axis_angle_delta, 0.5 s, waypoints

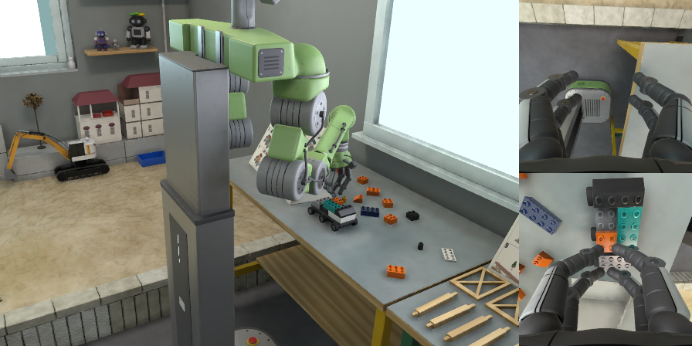R 393 16 101, 0 1 -100, -100 -2 0, 10, tips 18 -9 146, 18 16 149, -18 10 147, -18 -9 147. L 147 593 59, 0 0 -100, 100 2 0, 72, tips 18 44 147, 18 -44 146, -18 -43 147, -18 43 147. Base. Camera -559 -1125 798, 46 79 -40, 87 -49 2

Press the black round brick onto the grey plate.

right position: 0.0 0.0 0.3; rotation: -0.07 0.20 -0.98 0.4; gripper: 0.9; thumb: 0.0 -0.6 0.0; index: 0.0 -0.1 -0.2; middle: 0.0 0.5 0.0; ring: 0.0 -0.6 0.0
left position: 0.0 0.0 0.0; rotation: 0.22 -0.14 -0.97 0.5; gripper: 7.2; thumb: 0.0 0.0 0.0; index: 0.0 0.0 0.0; middle: 0.0 0.0 0.0; ring: 0.0 0.0 0.0
base: 0.1 0.0 0.0
